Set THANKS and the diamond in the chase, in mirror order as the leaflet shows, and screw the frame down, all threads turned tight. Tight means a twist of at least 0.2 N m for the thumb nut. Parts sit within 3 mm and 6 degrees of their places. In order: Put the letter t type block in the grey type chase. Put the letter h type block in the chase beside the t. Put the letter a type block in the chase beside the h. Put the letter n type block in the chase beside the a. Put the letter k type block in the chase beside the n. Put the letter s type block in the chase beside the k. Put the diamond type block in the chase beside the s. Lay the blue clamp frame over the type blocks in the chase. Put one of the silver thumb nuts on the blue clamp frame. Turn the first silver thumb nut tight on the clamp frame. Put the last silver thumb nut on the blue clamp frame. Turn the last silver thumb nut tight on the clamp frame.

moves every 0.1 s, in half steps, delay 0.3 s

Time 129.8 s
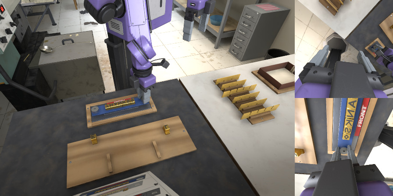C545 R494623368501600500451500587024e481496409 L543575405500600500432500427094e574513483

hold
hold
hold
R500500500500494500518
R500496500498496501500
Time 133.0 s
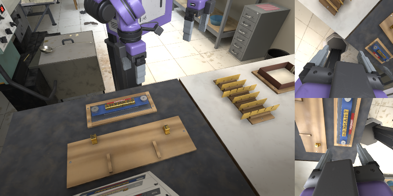C545 R486591365500600500446500584080e480491436 L543575405500600500432500427094e574513483

hold
hold
hold
hold
hold
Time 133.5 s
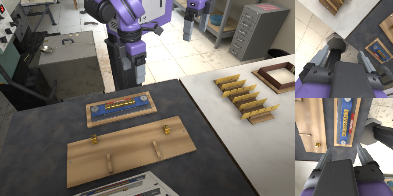C545 R486591365500600500446500584080e480491436 L543575405500600500432500427094e574513483

done
